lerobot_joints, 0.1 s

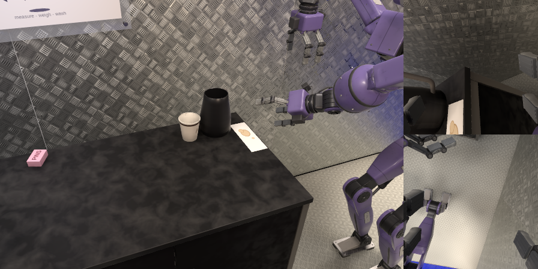R joints 62 129 -14 124 127 -85 36, 413 -320 1062, 0 0 -100, 0 -100 0, 128. L joints 142 38 -121 114 -7 -37 -99, 593 -224 915, 51 -74 -44, -74 -12 -66, 128. Torso joints 334. Camera 1194 672 1536, -30 -77 -57, -93 36 1
{"right_j1.pos": 62.1, "right_j2.pos": 128.9, "right_j3.pos": -14.2, "right_j4.pos": 124.2, "right_j5.pos": 127.1, "right_j6.pos": -84.9, "right_j7.pos": 35.7, "right_grip.pos": 100, "left_j1.pos": 142.0, "left_j2.pos": 37.9, "left_j3.pos": -121.2, "left_j4.pos": 114.2, "left_j5.pos": -6.6, "left_j6.pos": -37.2, "left_j7.pos": -99.1, "left_grip.pos": 100, "t1.pos": 333.9}

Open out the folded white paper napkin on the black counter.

{"right_j1.pos": 62.1, "right_j2.pos": 128.9, "right_j3.pos": -14.2, "right_j4.pos": 124.2, "right_j5.pos": 127.1, "right_j6.pos": -84.9, "right_j7.pos": 35.7, "right_grip.pos": 100, "left_j1.pos": 142.0, "left_j2.pos": 33.1, "left_j3.pos": -124.3, "left_j4.pos": 115.6, "left_j5.pos": 0.2, "left_j6.pos": -52.3, "left_j7.pos": -101.3, "left_grip.pos": 100, "t1.pos": 333.9}
